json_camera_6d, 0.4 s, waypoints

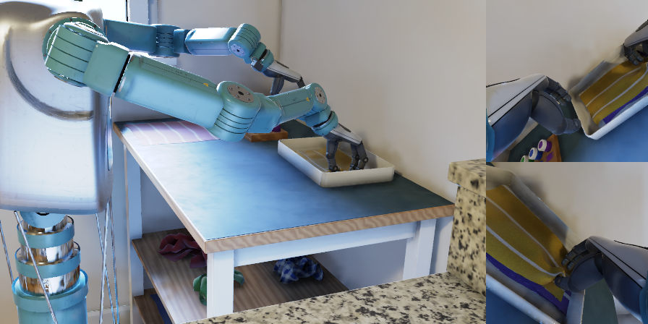R 250 25 1524, 3 95 32, 95 -13 29, 27, tips 15 27 124, 21 69 125, 4 69 125. L 128 -147 1670, 11 93 34, -94 21 -26, 43, tips 15 -18 124, 21 -75 125, 4 -76 125. Base. Camera 508, 2 -95 -31
{"right": {"position": [0.250, 0.025, 1.524], "rotation": [-0.320, -0.296, 0.900, 0.947, -0.134, 0.292], "gripper": 0.027, "thumb": [0.015, 0.027, 0.124], "index": [0.021, 0.069, 0.125], "middle": [0.004, 0.069, 0.125]}, "left": {"position": [0.128, -0.147, 1.670], "rotation": [0.318, 0.295, -0.901, -0.942, 0.206, -0.265], "gripper": 0.043, "thumb": [0.015, -0.018, 0.124], "index": [0.021, -0.075, 0.125], "middle": [0.004, -0.076, 0.125]}, "base": [0.000, 0.000, 0.000]}

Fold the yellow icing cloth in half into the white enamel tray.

{"right": {"position": [0.246, 0.026, 1.521], "rotation": [-0.320, -0.296, 0.900, 0.947, -0.134, 0.293], "gripper": 0.044, "thumb": [0.014, 0.014, 0.124], "index": [0.021, 0.075, 0.125], "middle": [0.004, 0.075, 0.125]}, "left": {"position": [0.128, -0.146, 1.670], "rotation": [0.318, 0.296, -0.901, -0.943, 0.199, -0.267], "gripper": 0.043, "thumb": [0.015, -0.018, 0.124], "index": [0.021, -0.075, 0.125], "middle": [0.004, -0.076, 0.125]}, "base": [-0.001, 0.000, 0.000]}
